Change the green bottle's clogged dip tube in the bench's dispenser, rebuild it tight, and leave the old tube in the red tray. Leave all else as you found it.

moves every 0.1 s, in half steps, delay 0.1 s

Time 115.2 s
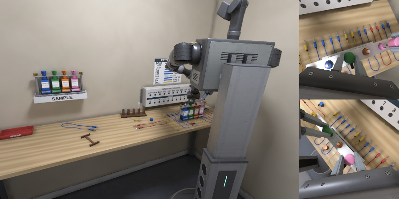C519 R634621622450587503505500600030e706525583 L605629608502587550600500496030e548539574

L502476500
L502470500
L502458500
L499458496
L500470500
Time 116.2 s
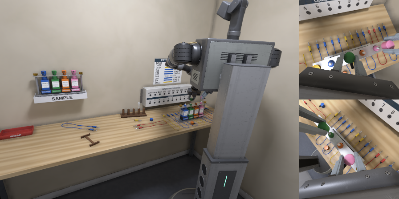C519 R633621622450587502504500600030e706525583 L605621608502586550600500496030e548533576

hold
L498500498
hold
hold
hold
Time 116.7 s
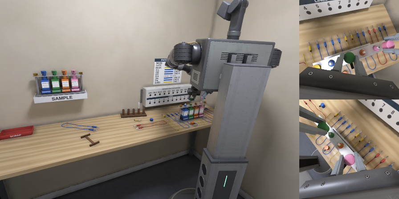C519 R633621622450587502504500600030e706525583 L605621608502586550600500496030e548534576

R496500480 L464504503
R490504459 L426508507
R486506440 L394512510
R480506431 L387512509
R481508426 L386512511e392486483
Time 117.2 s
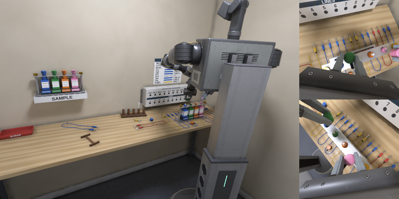C519 R632622614450587503505499600030e709525582 L591622609502586550600500496030e531533574

R483512426 L388510511e397486476
R486524429 L388510511
R487538437498500502500 L388512511
R488552449 L386514511
R491562465 L388514511
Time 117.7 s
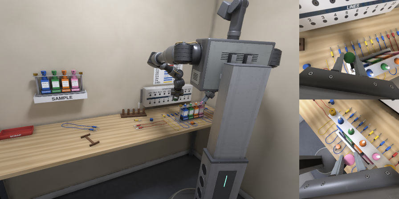C519 R628627597449586502505500600030e711532580 L563625612502586550600500496030e505531566

R494570479e481546496 L388514511
R498574490 L390518510e427494454
R500574498 L400538508e445504460
R502576500 L414558509e465524466
R500576500 L442584506
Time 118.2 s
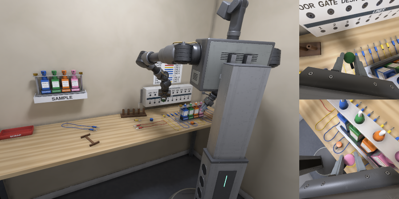C519 R627645593449586502504500600030e706544578 L536632614502586550600500496030e489532555

R502576500 L468600503
R500572500 L490610500
R502568500 L498612498
R500556500 L502602498
R502546500 L502592498
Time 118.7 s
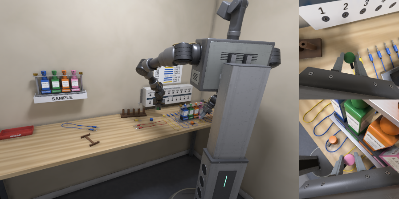C519 R627663593449586502504500600030e700557574 L530657615502587550600500495030e496550553

R500532500 L504570499
R500524498 L502548500
R500514500 L502524500
R500508500500500500511 L502508498500500500516
L502506498
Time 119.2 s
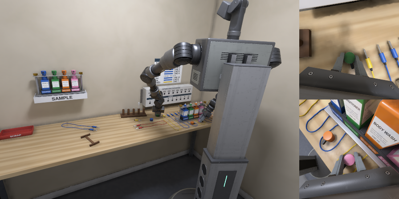C519 R627669593449586502505500600030e697560573 L530669615502586551600500496030e501558552

L500506500498500500500
L508506500
hold
hold
R500474502500500498500 L508494500e502490508
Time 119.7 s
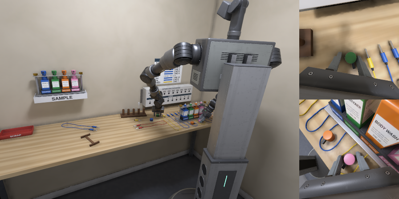C519 R627669593449586502504500600042e697561573 L529669614502586551600501496046e501558552

R500442502500500492500 L508482500
R503408504500500482503 L508468500498506500497e482476502
R506394499499504474500 L511464494496512501497e474478495
R506386499494528469500 L520464490494524501500
R508390500491558467500 L530468488492536502500
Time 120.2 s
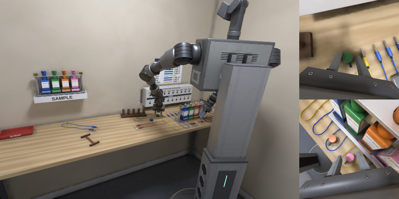C519 R628652593461592503507500600045e699543580 L532664614504587549600500490043e497553553

R509402504490580469500 L538472486490544502500
R509416504489592474500e454444524 L542472485488546502500e497470513
R509434504488600480500e451458520 L543472483489548504500e498476511
R506448501489604486500e454472514 L541470481489548504500
R506458499488606490500 L539470482491548506500
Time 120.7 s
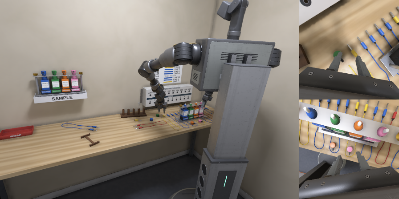C519 R630631594487598512571501570045e691531585 L541657610518591537589501454043e497546556

R506460501488606492500 L539470482491548506500e514472520
R507464505487606497500 L539472482491548508500e514480518
R508470511487606498500e479476506 L539472482491548508500
R509478514490604500500e487478505 L538472484491546508500
R510486520492604500500e493482504 L536470485492546510500
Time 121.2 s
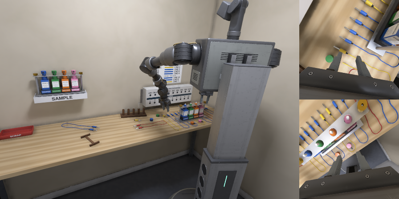C519 R631622595500600506599501488045e685527587 L550649606525595521563501422043e501539562

R514494528493606504500e500490502 L537470482494548509500e531476524
R517500535495606503500e506498499 L537470482494548511500e531482520
R518502539496606503500e510510498 L538470484494548511500e537478523
R516506538498604502500e513520495 L536470485496546511500e544470528
R518506539498604502500e511516496 L535470483496548511500
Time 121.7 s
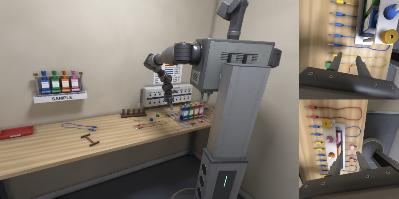C519 R635621603501600500553500415045e687528586 L559642602522597507527500404043e510532568

R518506539500606502500e504504499 L536470485498548511500
R518506539500606500500e502504498 L534470485498548511500
R518504539502604500500e500512498 L534470485500546512500
R516504540500604500500e499518496 L534470485502546512500e542478516
R518506539500604500500e496510499 L534470485502548512500e539482512
